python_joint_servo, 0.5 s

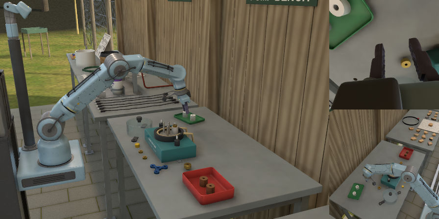R joints 8 46 21 67 -39 68 1, 728 17 101, 22 -2 -98, -9 -100 0, 36. Torso joints 395. Base. Camera 103 -1548 671, 30 90 -32, 95 -32 -1
arm.servo_j([0.147, 0.795, 0.358, 1.171, -0.676, 1.186, 0.010])
arm.gripper.move(0.036)
torso.move(0.395)
base.move(0.000, 0.000, 0.000)

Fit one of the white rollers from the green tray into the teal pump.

arm.servo_j([-0.010, 1.017, 0.369, 0.815, -0.727, 1.240, -0.139])
